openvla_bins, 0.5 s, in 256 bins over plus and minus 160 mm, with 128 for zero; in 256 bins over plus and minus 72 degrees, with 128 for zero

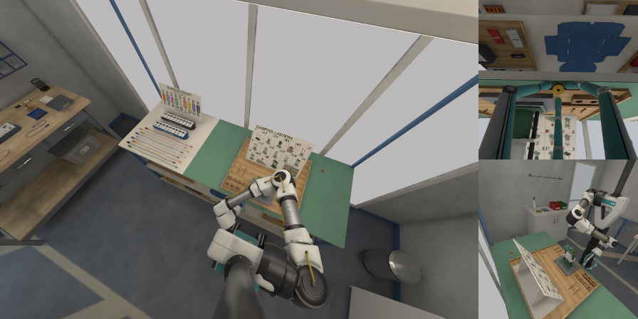R 11 278 1118, 28 -14 95, -64 -77 7, 33, tips 0 -23 200, 20 11 199, -20 11 199. Base. Camera 1136, 0 -48 -88

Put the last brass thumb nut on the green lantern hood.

129 128 130 128 128 128 41 128 132 127 124 125 128 131 126 128 128 128 128
